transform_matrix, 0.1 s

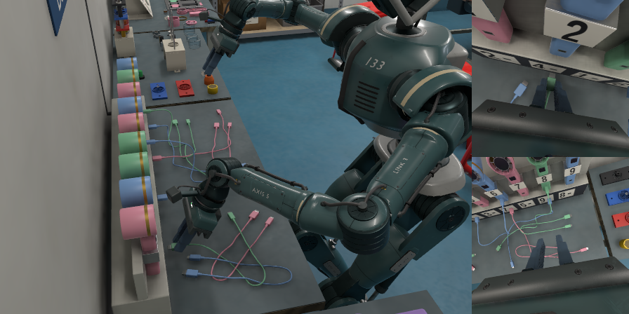R 436 -349 220, 52 0 -86, 0 -100 0, 23. L 597 181 46, 52 0 -86, 0 -100 0, 16. Base. Camera 627 926 791, -17 -80 -57, -98 22 -1
right matrix: 0.856 0.002 0.517 0.436 0.002 -1.000 0.002 -0.349 0.517 -0.001 -0.856 0.220; gripper: 0.023
left matrix: 0.857 0.001 0.516 0.597 -0.001 -1.000 0.003 0.181 0.516 -0.003 -0.857 0.046; gripper: 0.016
base: 0.000 0.000 0.000

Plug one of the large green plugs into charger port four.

right matrix: 0.856 0.002 0.517 0.436 0.001 -1.000 0.002 -0.349 0.517 -0.001 -0.856 0.220
left matrix: 0.856 0.001 0.517 0.606 -0.001 -1.000 0.003 0.181 0.517 -0.003 -0.856 0.046; gripper: 0.000
